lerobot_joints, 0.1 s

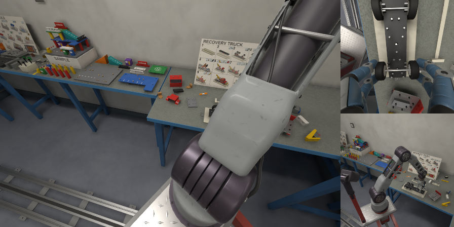R joints 87 36 113 0 31 -28, 298 -510 877, 0 0 -100, 50 -87 1, 83, tips 18 -50 147, 18 49 147, -18 50 147, -18 -49 147. Torso joints 429. Base. Camera 259 134 1400, 48 -48 -73, -71 -70 0
{"j1.pos": 87.3, "j2.pos": 35.8, "j3.pos": 112.9, "j4.pos": 0.4, "j5.pos": 31.0, "j6.pos": -27.5, "grip.pos": 66, "thumb_x.pos": 18.4, "thumb_y.pos": -50.0, "thumb_z.pos": 146.7, "index_x.pos": 18.4, "index_y.pos": 49.0, "index_z.pos": 146.6, "middle_x.pos": -18.4, "middle_y.pos": 49.6, "middle_z.pos": 146.7, "ring_x.pos": -18.4, "ring_y.pos": -49.4, "ring_z.pos": 146.7, "t1.pos": 429.4, "forward.pos": 0.0, "left.pos": 0.0, "turn_left.pos": 0.0}

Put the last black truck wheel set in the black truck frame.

{"j1.pos": 87.3, "j2.pos": 37.4, "j3.pos": 113.0, "j4.pos": 0.4, "j5.pos": 29.4, "j6.pos": -27.6, "grip.pos": 54, "thumb_x.pos": 18.4, "thumb_y.pos": -30.9, "thumb_z.pos": 145.5, "index_x.pos": 18.4, "index_y.pos": 19.1, "index_z.pos": 143.5, "middle_x.pos": -18.4, "middle_y.pos": 20.2, "middle_z.pos": 143.6, "ring_x.pos": -18.4, "ring_y.pos": -18.1, "ring_z.pos": 142.9, "t1.pos": 429.4, "forward.pos": 0.0, "left.pos": 0.0, "turn_left.pos": 0.0}
